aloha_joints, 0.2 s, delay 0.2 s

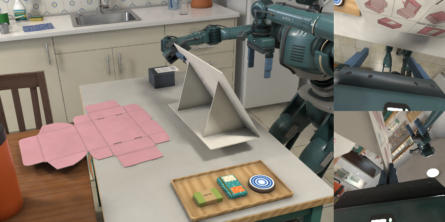R joints 79 36 -76 66 -11 65 -56, 565 -56 1065, -7 100 3, -86 -8 51, 3. L joints 129 49 -102 113 121 -97 63, 371 191 1067, 0 0 -100, 0 -100 0, 110. Torso joints 317. Base. Camera 1000 1309 1515, -22 -87 -43, -96 27 -4
[2.260, 0.847, -1.778, 1.969, 2.107, -1.691, 1.108, 1.00, 1.378, 0.621, -1.324, 1.160, -0.196, 1.128, -0.982, 0.03, 0.317, 0.000, 0.000, 0.000]

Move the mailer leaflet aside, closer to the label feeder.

[2.257, 0.848, -1.780, 1.973, 2.104, -1.687, 1.109, 1.00, 1.363, 0.746, -1.319, 1.171, -0.165, 1.010, -1.005, 0.00, 0.319, 0.000, 0.000, 0.000]
